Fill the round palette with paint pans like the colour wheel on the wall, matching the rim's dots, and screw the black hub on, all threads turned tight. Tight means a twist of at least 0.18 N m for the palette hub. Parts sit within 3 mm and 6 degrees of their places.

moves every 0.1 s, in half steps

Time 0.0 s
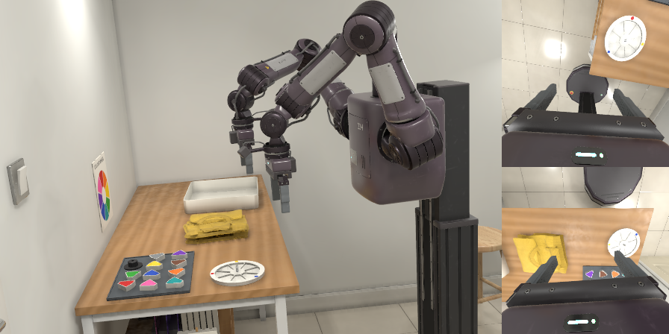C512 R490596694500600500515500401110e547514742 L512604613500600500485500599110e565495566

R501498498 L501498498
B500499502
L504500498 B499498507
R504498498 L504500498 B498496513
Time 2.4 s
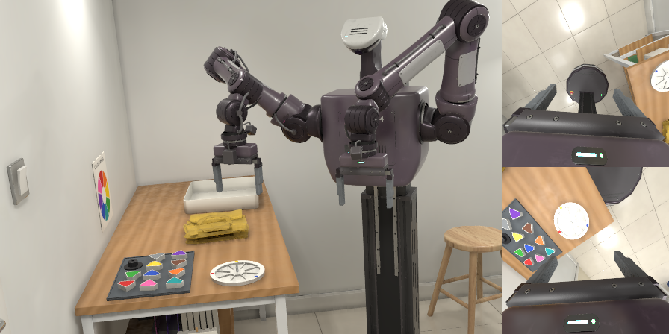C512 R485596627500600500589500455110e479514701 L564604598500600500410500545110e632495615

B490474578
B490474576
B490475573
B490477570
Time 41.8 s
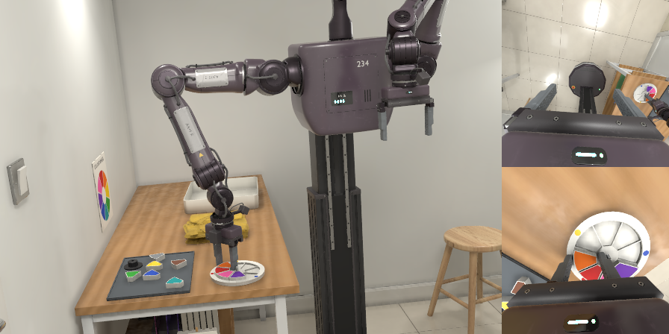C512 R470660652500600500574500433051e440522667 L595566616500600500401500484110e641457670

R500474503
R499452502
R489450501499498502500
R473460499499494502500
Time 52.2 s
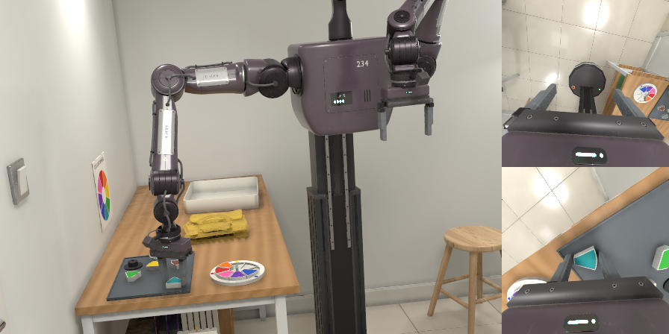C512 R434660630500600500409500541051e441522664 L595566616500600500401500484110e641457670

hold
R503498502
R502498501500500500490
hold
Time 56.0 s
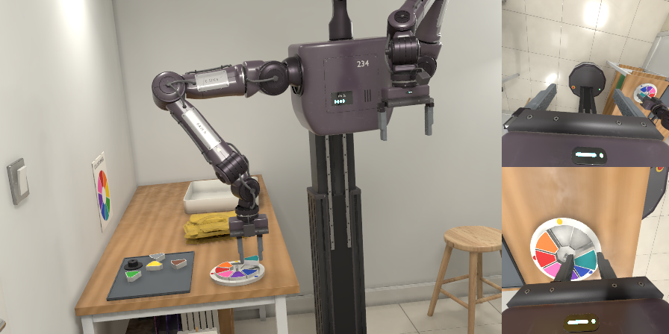C512 R488654646500600500600500506043e440527665 L595566616500600500401500484110e641457670

hold
R502504501
R500510500
R499516502
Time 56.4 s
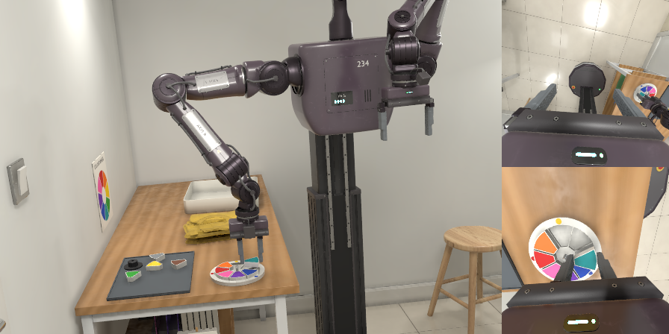C512 R488656646500600500600500506043e440529665 L595566616500600500401500484110e641457670

R499516502
R502514501
R502512501
R500510503
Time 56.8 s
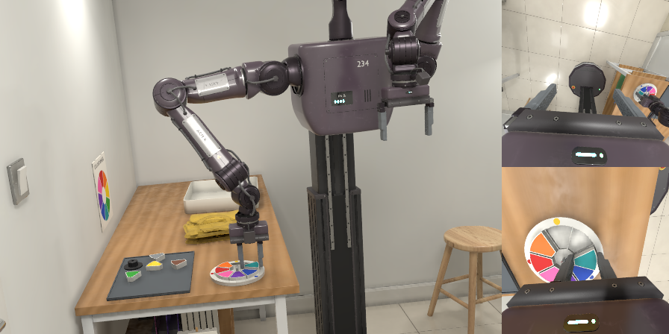C512 R488659646500600500600500506043e441532665 L595566616500600500401500484110e641457670

R502508504
R502506501
hold
R502498501
hold
R502498501500500500508
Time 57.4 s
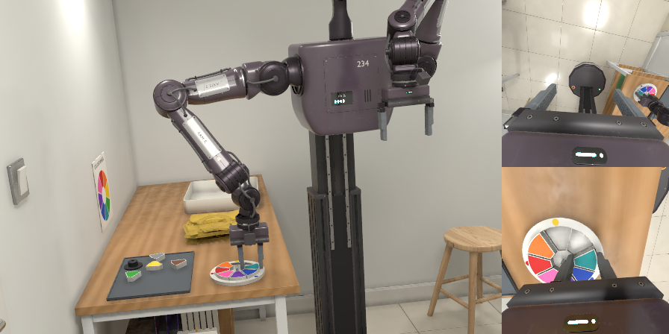C512 R488660646500600500600500506043e441533665 L595566616500600500401500484110e641457669

hold
hold
hold
hold
hold
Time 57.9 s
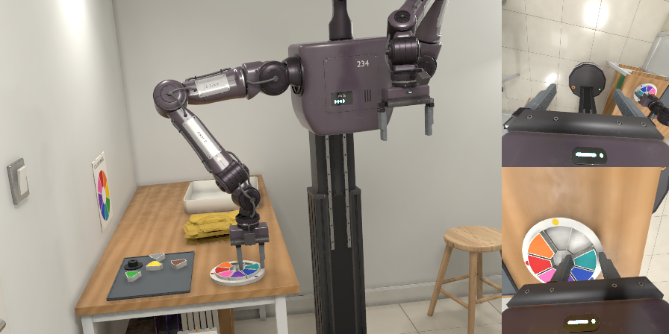C512 R488660646500600500600500506051e441533665 L595566616500600500401500484110e641457670

R500474503
R499452502500498500500
R490452503500494500500
R475460503500488500500
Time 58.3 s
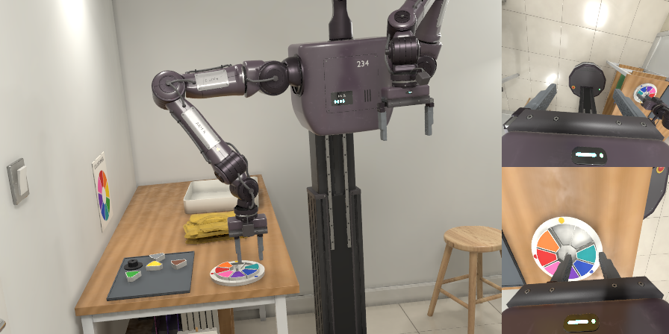C512 R487652646500600500600500508051e440525665 L595566616500600500401500484110e641457670

R449474504500474500500
R422488506500462500500
R402496506500456500500
R392498506500450500500
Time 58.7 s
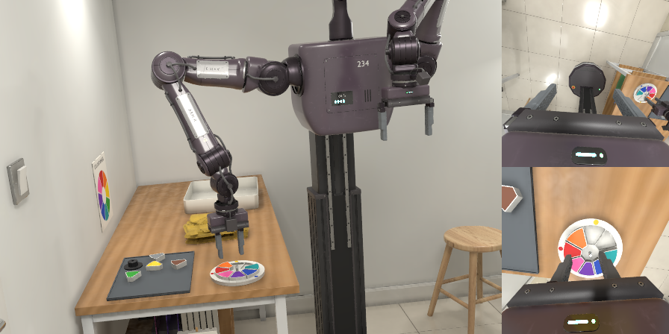C512 R471649647500600500594500533051e441512666 L595566616500600500401500484110e641457669

R388498505500446500500
R388498505500446500500
R388498508500446500500
R387498506497446500500
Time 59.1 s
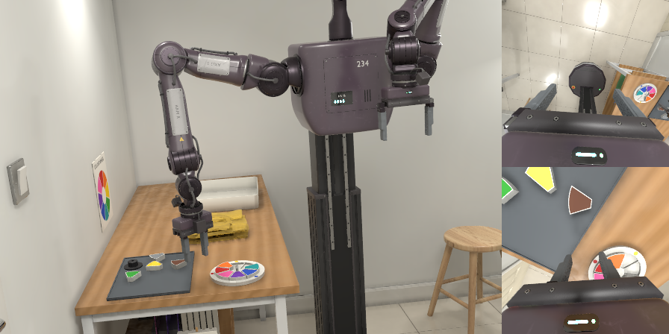C512 R445649647500600501573499569051e443506665 L595566616500600500401500484110e641457670

R387498506497446500500
R387500506500446500500
R388500505502446501500
R391502504499448502500
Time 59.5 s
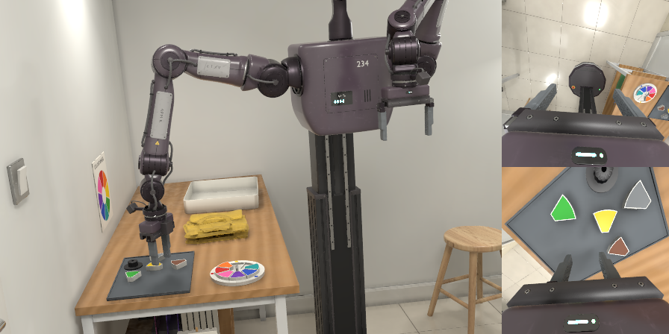C512 R420649648501600500538499592051e443508663 L595566616500600500401500484110e641457670

R402508506499452502500
R417514507499460502500
R441520505499472502500
R465524503500484500500
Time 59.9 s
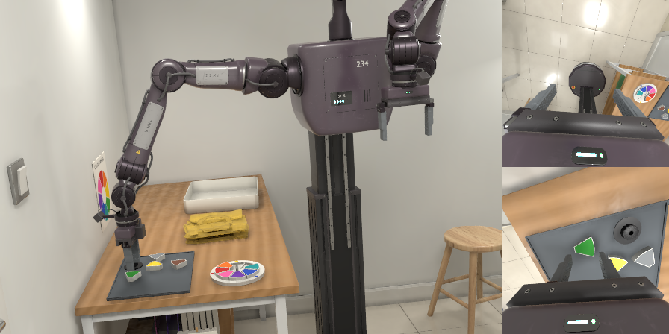C512 R402652649500600500511500599051e441518664 L595566616500600500401500484110e641457670

R486514502500492500500
hold
R502498501
hold
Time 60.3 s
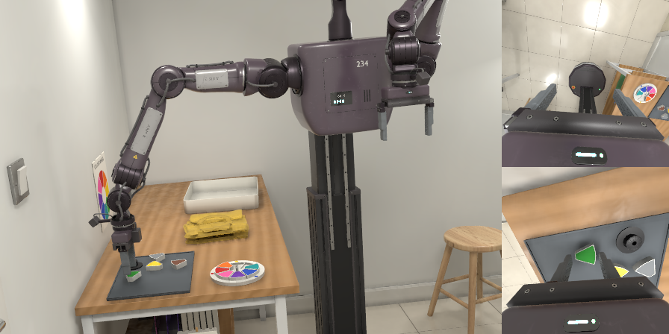C512 R399655649501600500505500600051e441521664 L595566616500600500401500484110e641457670

R502500501
R502510501
R502520501
R502520501
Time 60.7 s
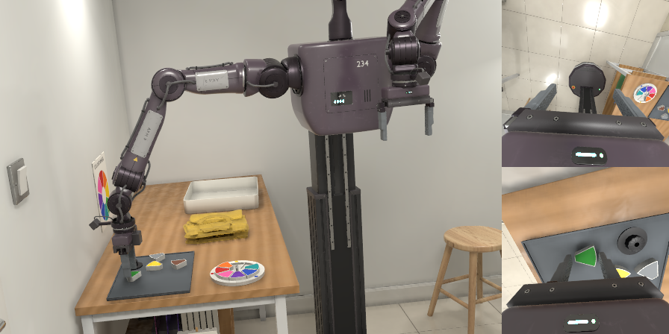C512 R399658649501600500505500600051e440524665 L595566616500600500401500484110e641457670

R500516503
R502508504
hold
hold
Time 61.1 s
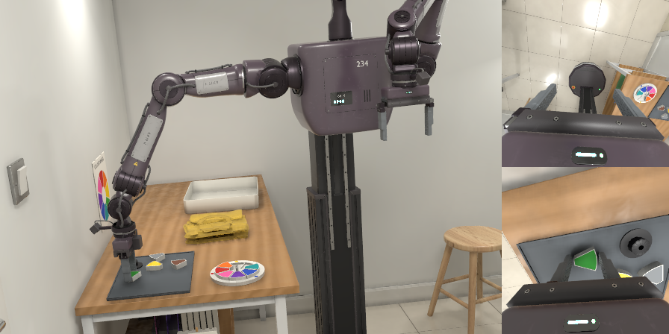C512 R399660649501600500505500600051e440526666 L595566616500600500401500484110e641457670

R502496501499498502490
hold
R502498504500500500500
hold
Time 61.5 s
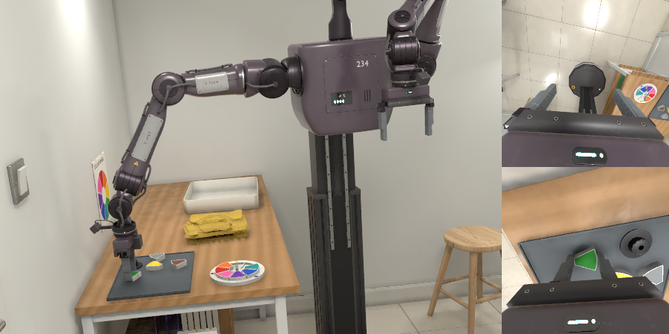C512 R399660649500600500504500600043e440526665 L595566616500600500401500484110e641457670

hold
hold
R502474501
R503452502
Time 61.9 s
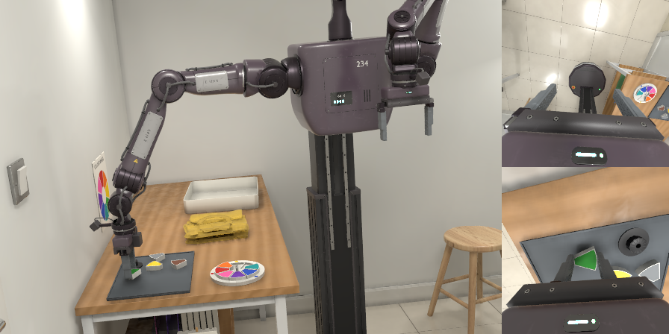C512 R398656649500600500504500600043e440524665 L595566616500600500401500484110e641457670

R513450503500502500500
R530460503500506500500
R552474505500512500500
R575486504500518500500
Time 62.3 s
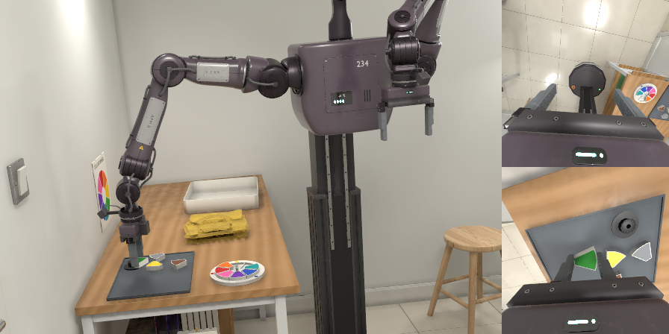C512 R407649649500600500511500599043e442513663 L595566616500600500401500484110e641457670

R594494506500522500500
R605498508500524500500
R611500507500524500500
R612498508500524500500
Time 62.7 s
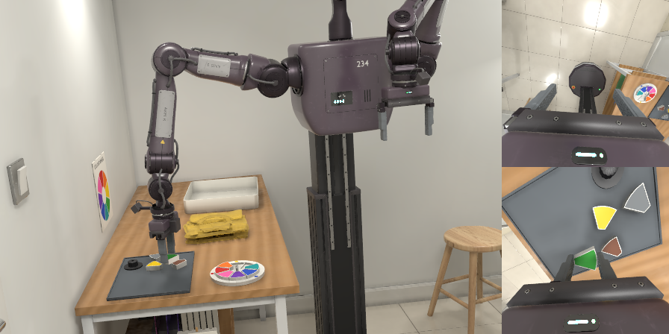C512 R431649650500600500530500596043e443506663 L595566616500600500401500484110e641457670

R611498507500524500500
R609498506500524497500
R610498508500524497500
R610500508500524500500
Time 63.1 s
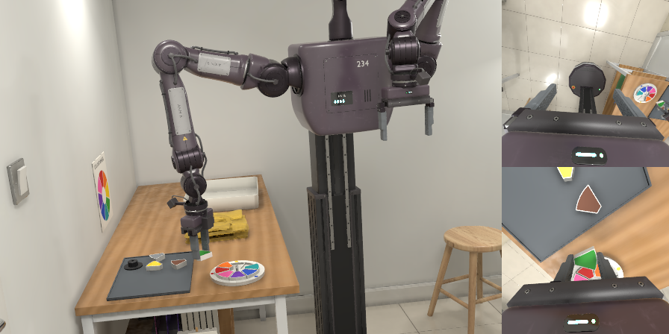C512 R452649651500600500545500589043e444505664 L595566616500600500401500484110e641457670

R611500507500526500500
R608502507500524500500
R600508508500522500500
R584512506500518500500
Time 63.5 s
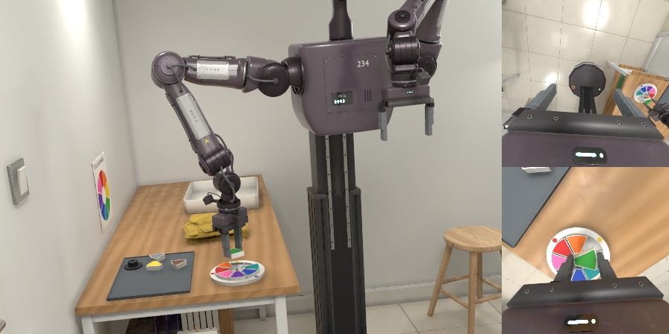C512 R478650653500600500562500578043e442513665 L595566616500600500401500484110e641457670

R559516505501512498500
R536520502501508498500
R516512502
R505502504
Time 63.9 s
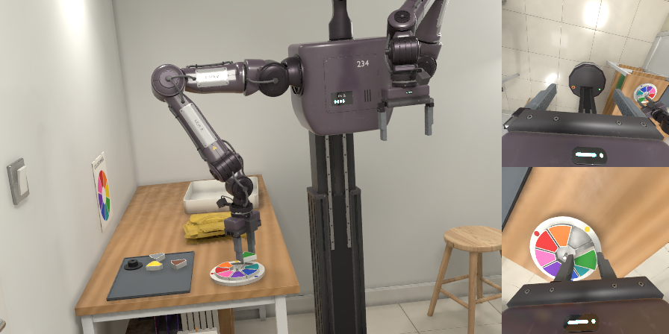C512 R484654653500600501566499575043e440522665 L595566616500600500401500484110e641457669

hold
hold
R500506503
R499514502499502502500
R502516501
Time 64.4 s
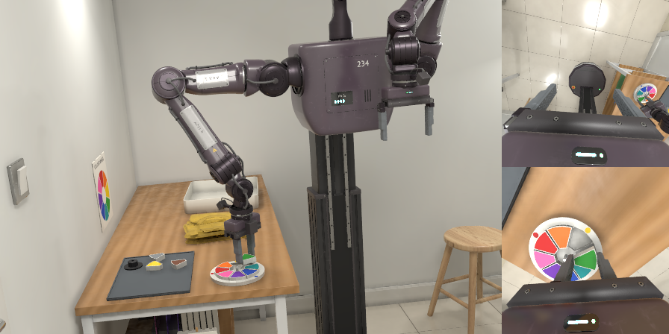C512 R484655653500600500567500575043e440524665 L595566616500600500401500484110e641457669

R503516502
R500514503
R500512503
R502510501
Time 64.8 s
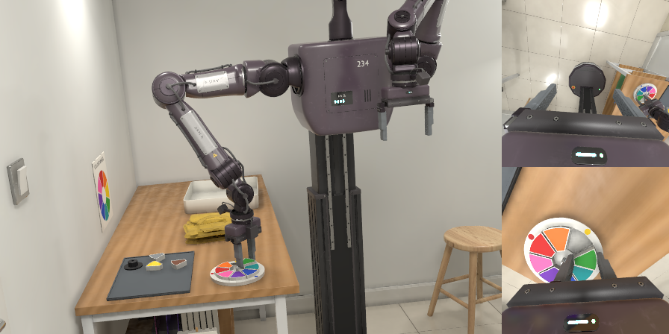C512 R484659653500600500567500575043e440527665 L595566616500600500401500484110e641457669

R502508501
R502504501
hold
hold
R502500501500500500508
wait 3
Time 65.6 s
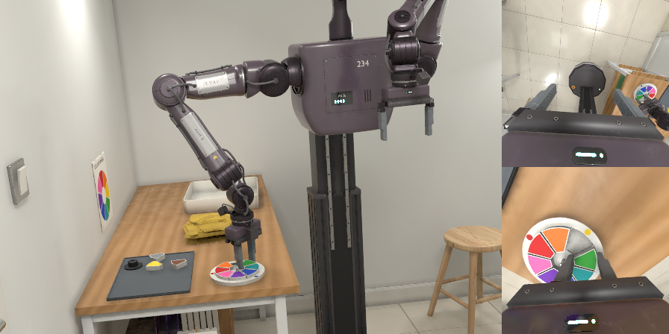C512 R484660653500600500567500575043e440528665 L595566616500600500401500484110e641457669

hold
hold
hold
hold
R502474504
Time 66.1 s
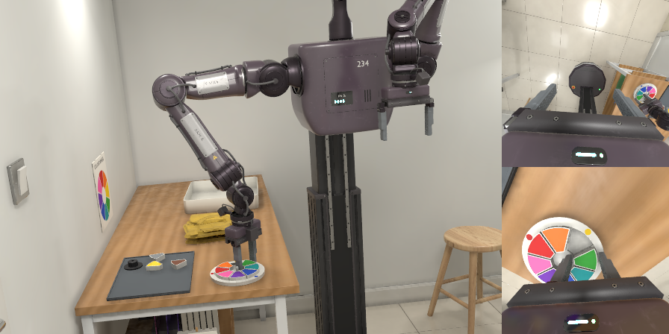C512 R484660653500600500567500575051e440529665 L595566616500600500401500484110e641457669

R500450503500498500500
R492450504500492500500
R481460505500484500500
R460476510500470500500
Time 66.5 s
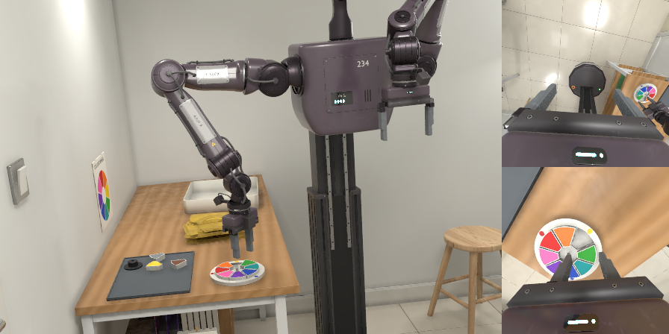C512 R483651654500600500563500577051e441517665 L595566616500600500401500484110e641457669

R440488512500454500500
R423496514498442499500
R415498516498436499500
R411498517500432500500
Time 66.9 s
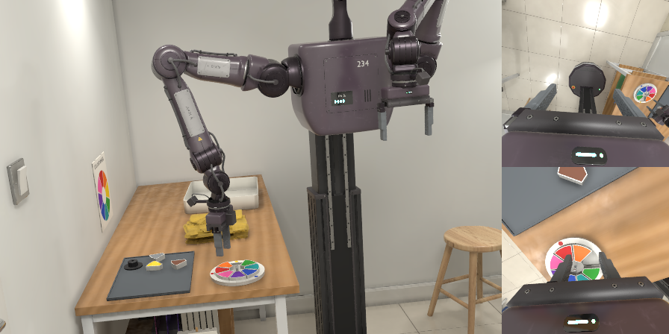C512 R466649656500600500524500597051e443507663 L595566616500600500401500484110e641457669

R413498519500432500500
R414498517499432502500
R414498517499432502500
R412498516500432500500
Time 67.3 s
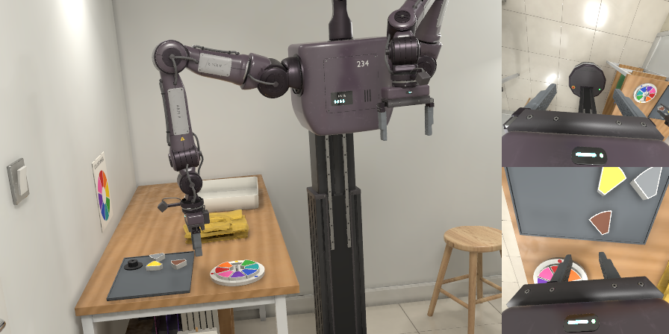C512 R446649660500600500472500596051e445504661 L595566616500600500401500484110e641457669

R413500519500432500500
R413500519500432500500
R414500517500432500500
R422506516499438502500
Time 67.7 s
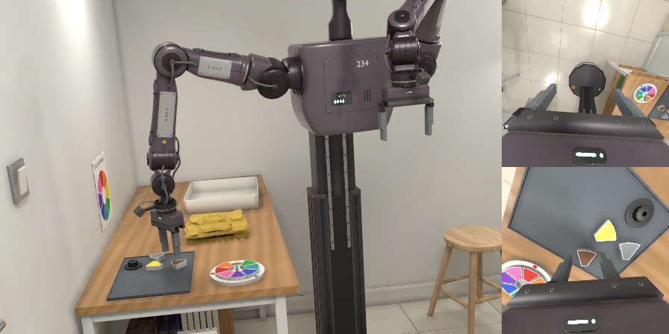C512 R426649663501600501427500569051e444506660 L595566616500600500401500484110e641457670

R435512513499448502500
R454516510500464500500
R474516508500478500500
R489510504
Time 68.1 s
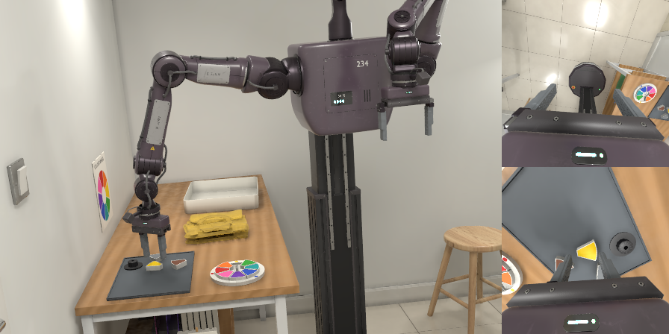C512 R415653665501600500410501544051e443512661 L595566616500600500401500484110e641457670

R499502502499498502500
hold
hold
R500512503
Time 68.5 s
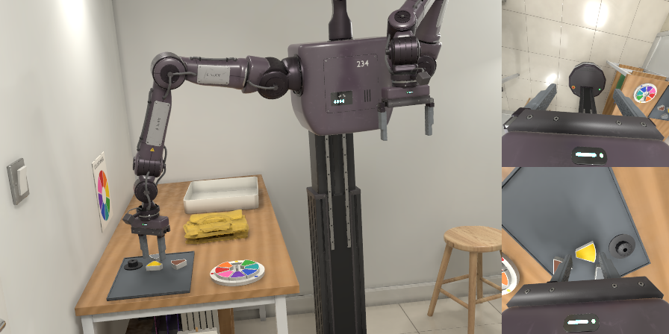C512 R414653665500600500410500543051e442513661 L595566616500600500401500484110e641457670

R500528503
R500528503
R502520501
R502510501
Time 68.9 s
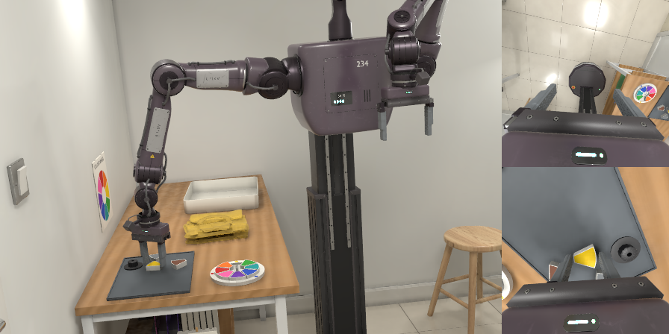C512 R414659665500600500410500543051e441518663 L595566616500600500401500484110e641457670

hold
hold
R502498501500502500490
hold
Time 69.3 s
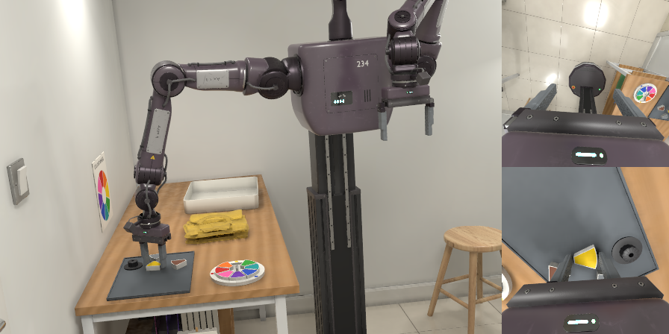C512 R414660665500600500410500544051e441518663 L595566616500600500401500484110e641457670

hold
hold
hold
hold
R500474503
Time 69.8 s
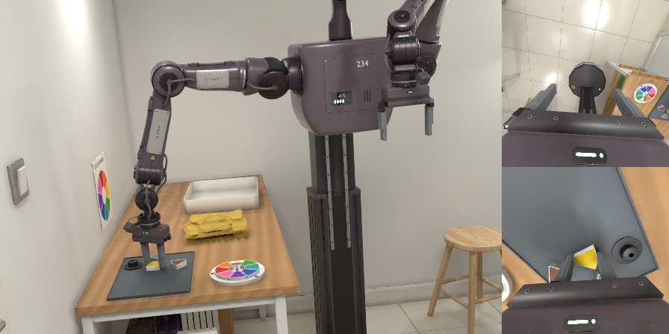C512 R414660665500600500410500544043e441518663 L595566616500600500401500484110e641457670

R503452502
R514450501500504500500
R531460499500514500500
R553476493500526500500
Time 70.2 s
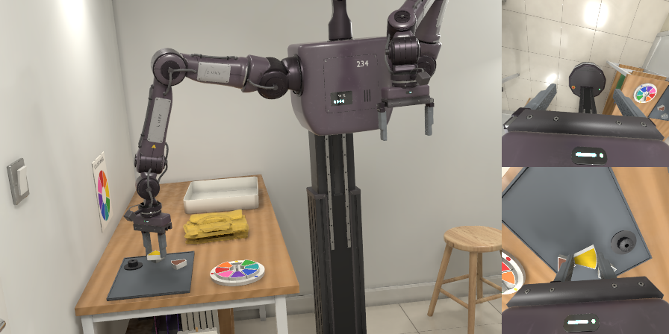C512 R417650664500600500413500548043e444509660 L595566616500600500401500484110e641457670

R576488490500536500500
R597496486500546500500
R608498487500552500500
R612498485500554500500
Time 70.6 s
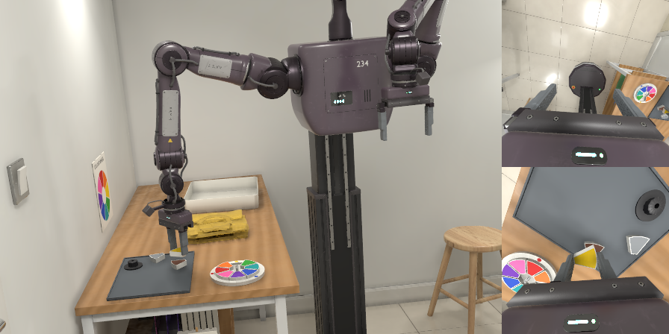C512 R437649661500600500434500575043e445504660 L595566616500600500401500484110e641457670

R613498484500554500500
R615500485500554500500
R612502485498554499500
R599506485498550499500
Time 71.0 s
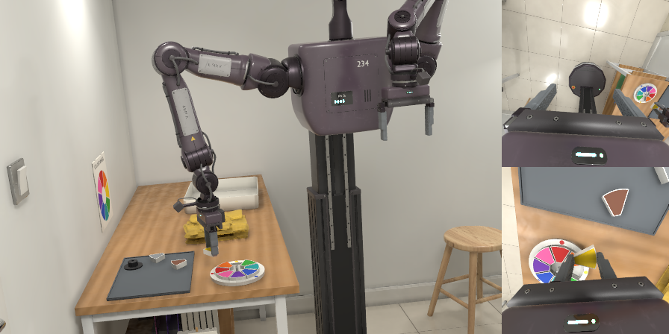C512 R460649658500600500465500594043e444506662 L595566616500600500401500484110e641457670

R584512489501542498500
R560518493501530498500
R538520496500518500500
R518512499
